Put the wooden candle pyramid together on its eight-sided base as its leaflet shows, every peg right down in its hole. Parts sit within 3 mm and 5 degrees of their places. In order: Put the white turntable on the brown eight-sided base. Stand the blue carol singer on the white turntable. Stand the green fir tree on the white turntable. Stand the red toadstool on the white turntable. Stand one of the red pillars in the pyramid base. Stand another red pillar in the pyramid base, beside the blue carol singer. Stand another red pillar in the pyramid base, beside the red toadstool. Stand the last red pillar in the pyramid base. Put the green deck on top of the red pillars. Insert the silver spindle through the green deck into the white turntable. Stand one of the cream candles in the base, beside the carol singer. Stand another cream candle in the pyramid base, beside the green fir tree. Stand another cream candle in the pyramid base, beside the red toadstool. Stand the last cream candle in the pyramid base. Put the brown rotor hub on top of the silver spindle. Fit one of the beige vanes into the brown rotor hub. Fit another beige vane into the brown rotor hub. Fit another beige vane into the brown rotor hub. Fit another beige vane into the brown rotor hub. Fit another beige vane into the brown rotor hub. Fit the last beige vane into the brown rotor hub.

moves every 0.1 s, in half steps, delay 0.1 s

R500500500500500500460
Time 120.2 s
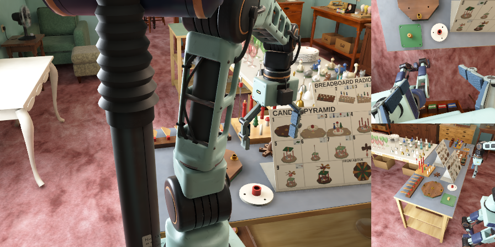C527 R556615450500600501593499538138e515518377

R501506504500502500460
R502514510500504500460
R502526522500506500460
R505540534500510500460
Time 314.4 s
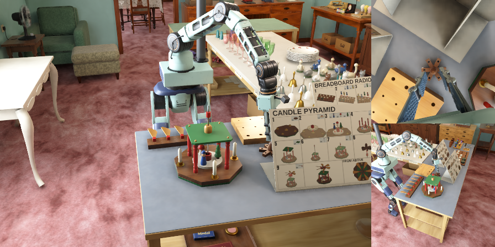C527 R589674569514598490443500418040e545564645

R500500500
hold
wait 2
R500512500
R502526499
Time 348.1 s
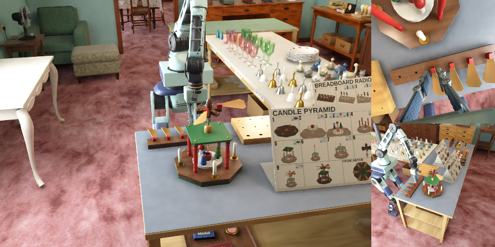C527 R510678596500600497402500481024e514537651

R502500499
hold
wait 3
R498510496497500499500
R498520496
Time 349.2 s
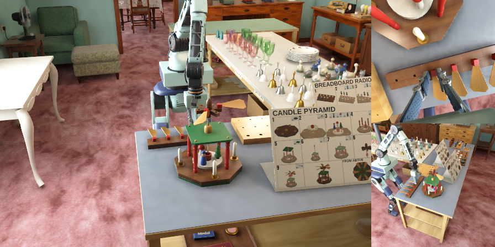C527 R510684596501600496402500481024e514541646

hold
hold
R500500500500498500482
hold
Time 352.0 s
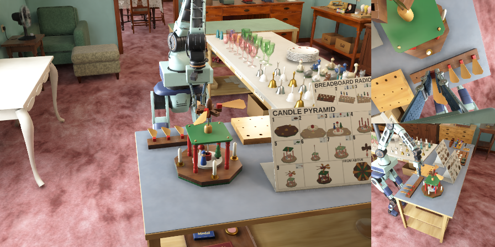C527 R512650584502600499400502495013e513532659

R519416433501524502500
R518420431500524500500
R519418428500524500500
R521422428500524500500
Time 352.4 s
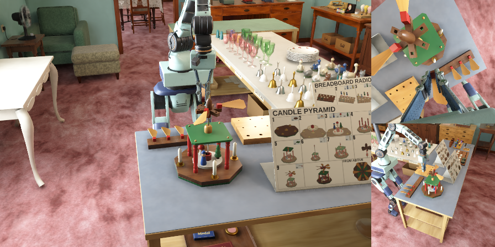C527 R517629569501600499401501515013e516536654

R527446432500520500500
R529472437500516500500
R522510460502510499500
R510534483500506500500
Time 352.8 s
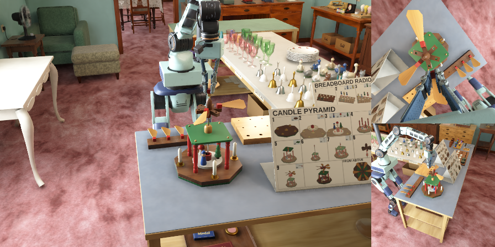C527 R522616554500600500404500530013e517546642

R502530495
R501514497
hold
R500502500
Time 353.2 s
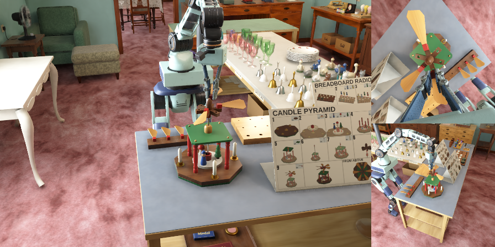C527 R523621552500600500405500532013e518549640

hold
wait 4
R500502500
R500506500499498503500
R500508500
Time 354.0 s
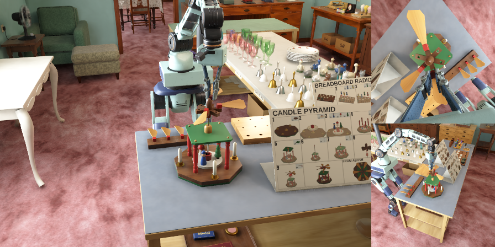C527 R523621552500600500405500532013e518549640

R500510500
R500512500
R500512500
R500512500
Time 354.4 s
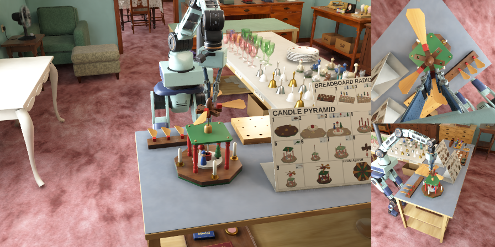C527 R523623552499600499405499531013e519549640

R500510500
R500510500
R500512500
R500508500500502500500
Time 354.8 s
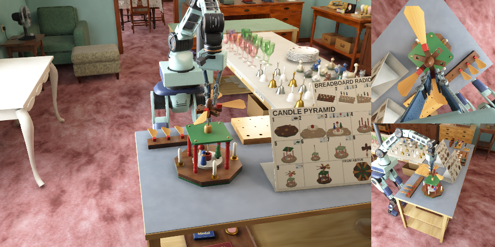C527 R523626552499600499405499531013e519550640

R502502499500504500500
R502502499500504500500
hold
R500502500500502500500
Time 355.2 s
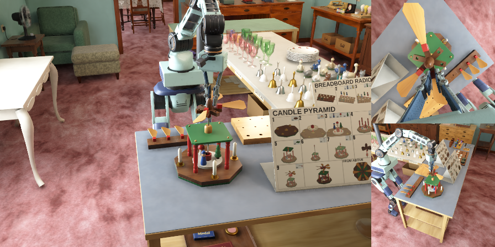C527 R524627552499600499406499533013e519550640

hold
hold
R500502500500500500510
R500502500500500500507
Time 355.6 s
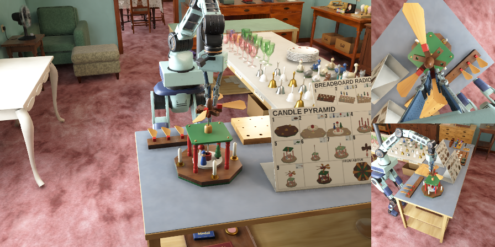C527 R524627552499600499406499534013e519550640

hold
hold
R500494500
R500484500
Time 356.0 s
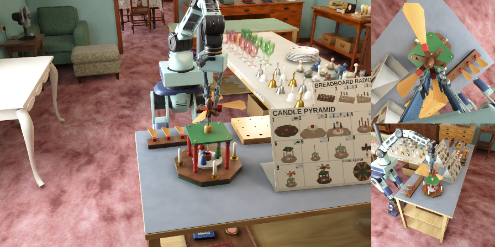C527 R524627552499600499406499534020e519550640

R495472502
R484464507500504500500
R466464517500512500504e495480518
R442474532500524500500
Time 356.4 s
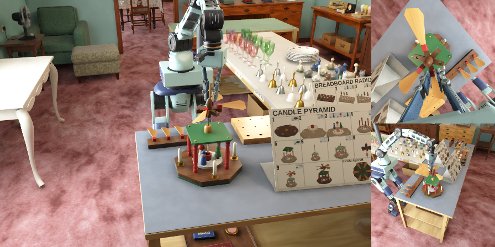C527 R522622553499600499406499535020e518548641

R427486543502540499500
R428504545502554499500
R440522542502562499500
R455536542502566499500
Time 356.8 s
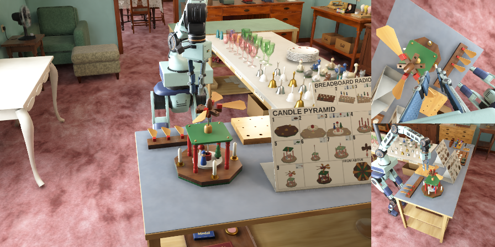C527 R508619561499600499420500560024e515540648

R465544539503568501500
R473550538503568501500
R483552536500566500500
R485556535500568500500
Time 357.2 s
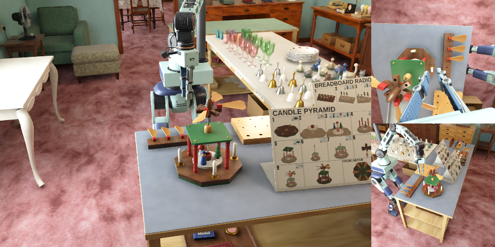C527 R500628569500600501460500592024e516537652

R488556532500568500500
R491558530500568500500e527508501
R494558531500566500500e530512500
R496558530500566500500
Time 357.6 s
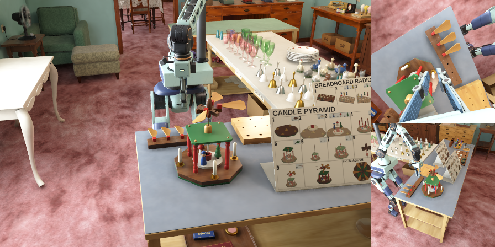C527 R497641577502600500512500599024e520538654

R495556528500566500500
R495558528500568500500
R495560528500568500500
R494562531498568501500
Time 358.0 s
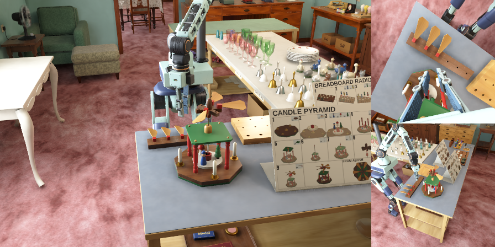C527 R496654583502600499559499581024e526541653

R494564531498566501500
R494568531498564501500
R495568528498558501500
R497556523498544501500
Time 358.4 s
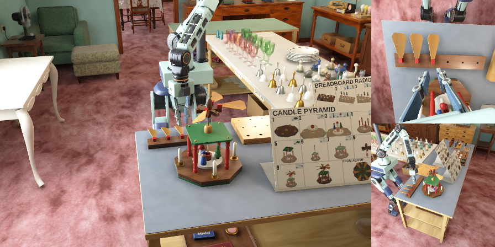C527 R495669590501600497591500542024e531546651

R497538514500528500500
R499520507500514500500
R499508503
hold
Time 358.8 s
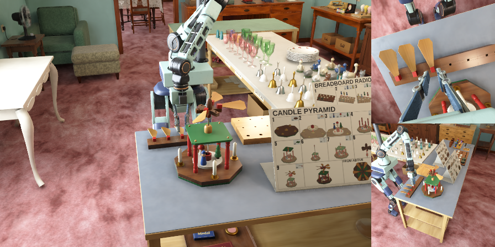C527 R494678593501600497598500518024e534550648

hold
R500500500
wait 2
R499510498
R500522496499498498500
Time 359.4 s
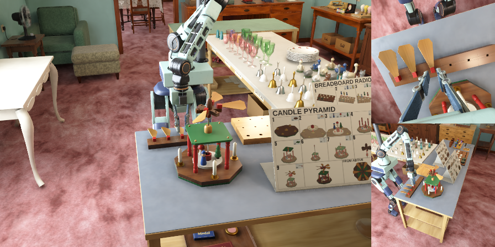C527 R494678593501600497598500519024e534550648

R500534496
R500536500e503522481
R500528500
R500516500
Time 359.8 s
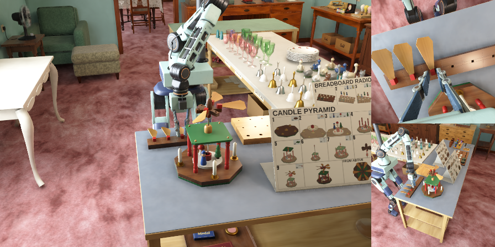C527 R494685593502600496598499519024e533554644

hold
hold
R500500500500500500482
hold
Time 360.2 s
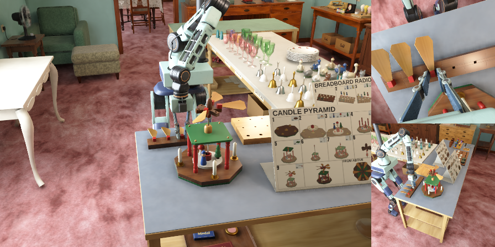C527 R494687593502600496598499520024e533555643

hold
hold
hold
hold
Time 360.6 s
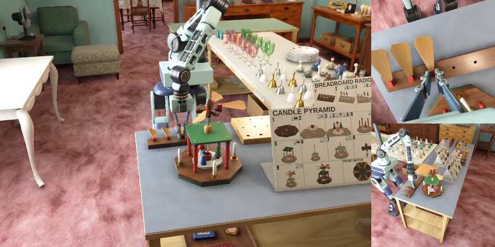C527 R494687592501600496598499520013e533555643

hold
R500500500502500499500
R500498500504500500500
R500492500503500503500
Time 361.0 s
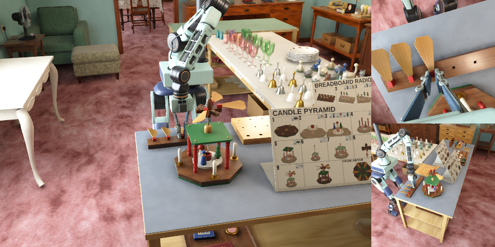C527 R494687592502600497598499520013e533555643

R502486499
R502480499
R500476500
R500484500
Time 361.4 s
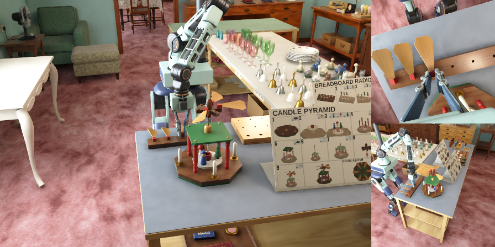C527 R495683592500600498598500520013e535555644

hold
R500500500
hold
R500496500
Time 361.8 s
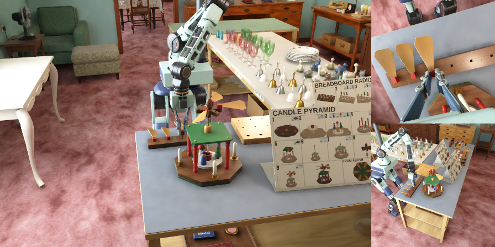C527 R494682592500600498598500520013e535554645

R501484497
R501466493500496500500
R504446485500492500500
R507430475500488500500
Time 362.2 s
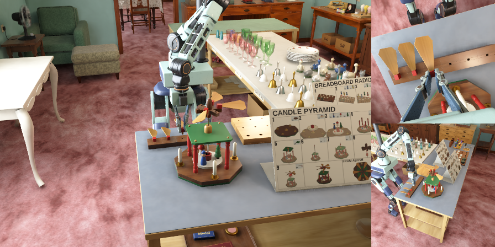C527 R495676591500600498598500522013e535552647

R513420464502482499500
R517414453502478499500
R515414445503476501500
R516416441500474500500
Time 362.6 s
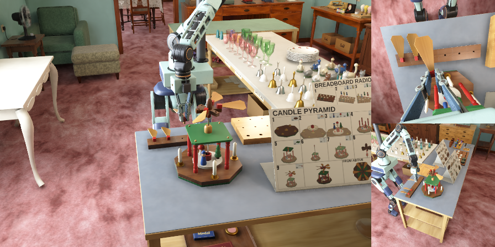C527 R497658583501600499594500535013e533546652

R517418440500474500500
R519418439502474499500e488506483
R520420437502476499500
R521420434500480500500
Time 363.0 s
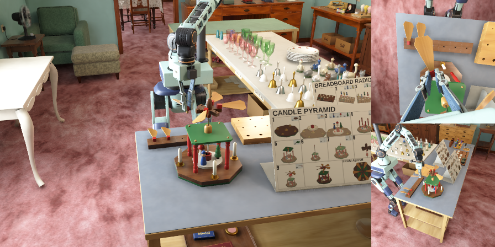C527 R501639570500600500585500553013e530546650

R522422436499482498500
R527424438499486498500
R535438441499490498500
R542458447501492497500
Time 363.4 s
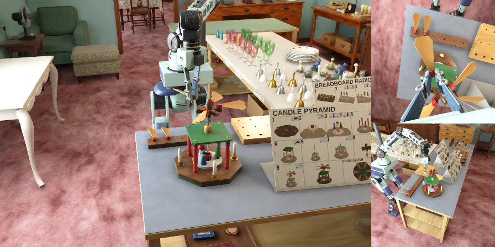C527 R506622557500600500578500562013e526549644

R539488463
R531514480499498498500
R518518492
R507512497
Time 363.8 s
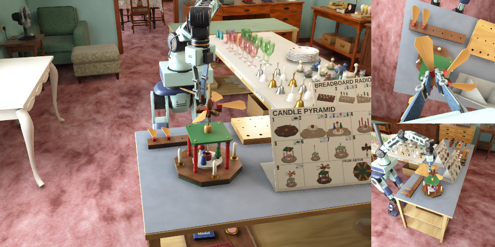C527 R514620550500600500576500565013e524555637

hold
hold
hold
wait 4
R500502500498500501500
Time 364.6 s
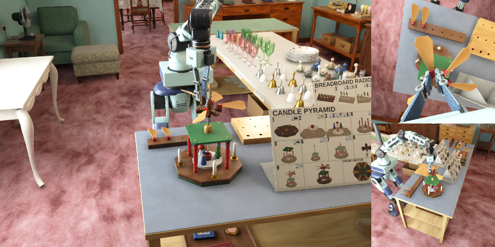C527 R514621550501600500576500565013e524556637

R503506501495498504500
R505508502493498505500
R503510503
R500510500
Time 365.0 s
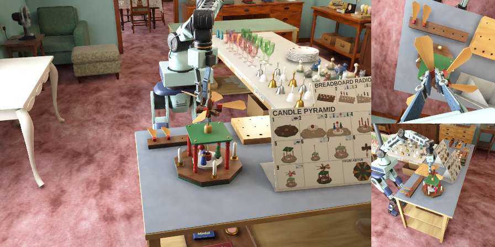C527 R515623550498600497576503565013e526555639

R497510499
R500510500
R500512500
R500512500
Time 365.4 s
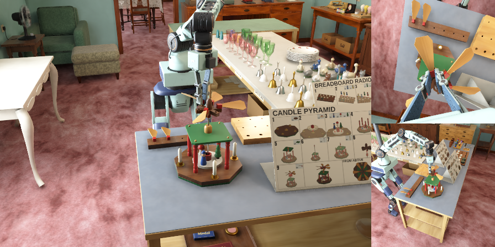C527 R515625550498600497576504565013e527555639

R500512500
R500510500
hold
hold
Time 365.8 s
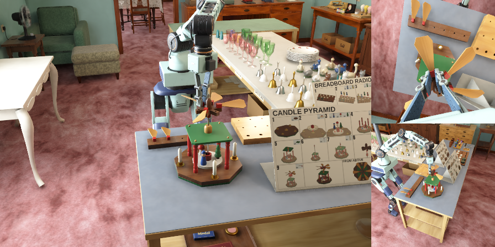C527 R515627550498600496576504565013e528555639

R500502500500500500510
R500502500500500500508
hold
hold
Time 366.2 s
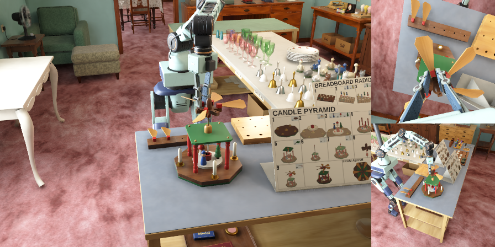C527 R515627550498600496576503565021e528555639

hold
R500490500
R500478500
R493470510500502500500
R485466522500504500503
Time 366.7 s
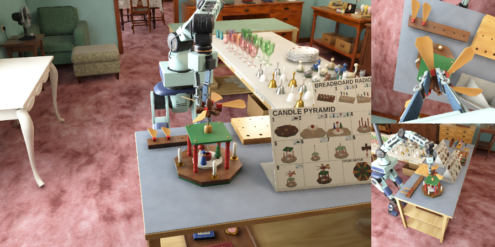C527 R515625550498600496576504565021e527554640

R474462540500508500500e503466531
R462462558502512499500e503456547
R452464571501516497500e498448555
R446468576501520497500
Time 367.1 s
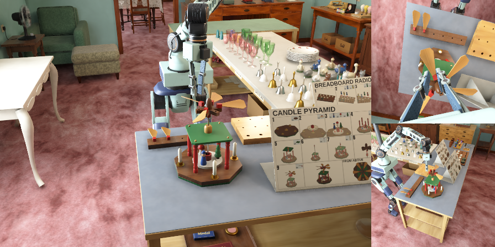C527 R509617558499600496580503560021e527547647

R441484580502524499500
R440506578502526499500
R442536567502526499500
R447560554503522501500
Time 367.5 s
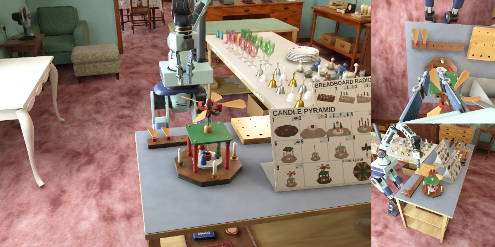C527 R497614575500600496589502546024e525536660

R457580541503518501500
R465588530500516500500
R467592525500514500500
R474596520500512500500
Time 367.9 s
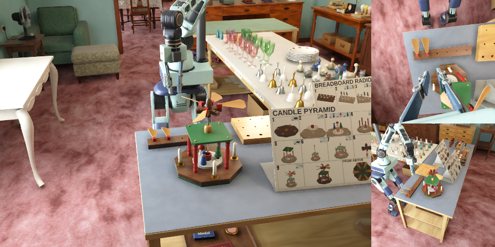C527 R487631585501600497595500532024e525535662

R478596514500510500500
R479598511500508500500
R481600511500508500500
R484596509498508501500e504540455
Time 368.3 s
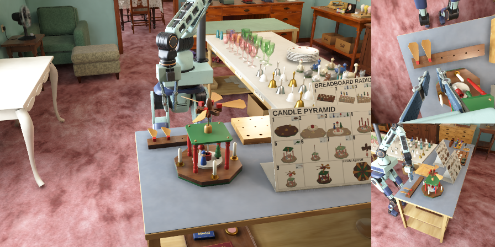C527 R481652588501600497597500525024e525540653

R488588507498506501500
R492578506498506501500
R495558502
R499540503500502500500
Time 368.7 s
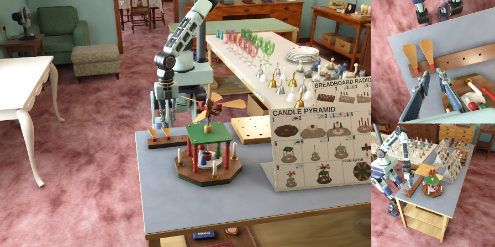C527 R479672590501600497598500520024e525549643

R501522502
R500510500
R500504500
hold
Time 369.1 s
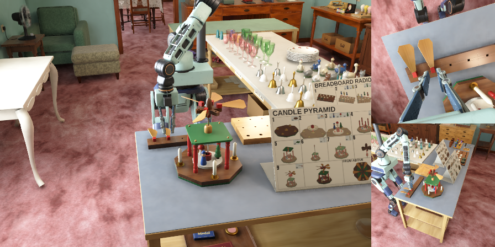C527 R478678590501600497598500519024e524552640

hold
hold
hold
R499508498
R500520496498500501500
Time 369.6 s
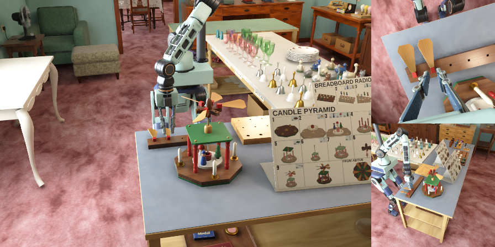C527 R478679590501600497598500519024e524552640

R501532497
R500536500
R498528501
R500514500
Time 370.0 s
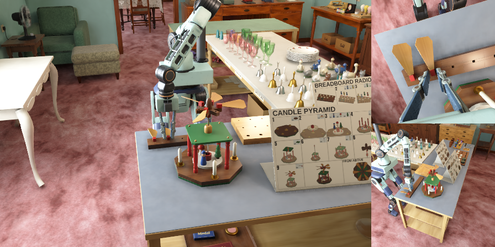C527 R478686590501600496598500519024e524555637

R500504500
R500502500
hold
R500500500500500500483
hold
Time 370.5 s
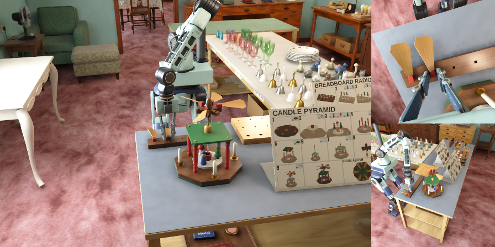C527 R478687589501600496598500519024e523556636

hold
hold
hold
hold
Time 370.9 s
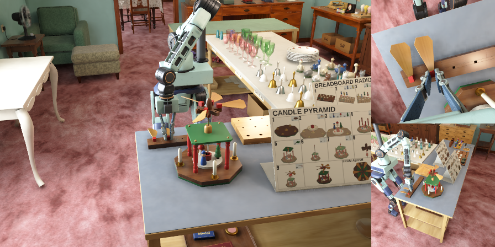C527 R478687589501600496598500519013e523556636

R500500500502500499500
R500498500504500500500
R500496500
R502490499
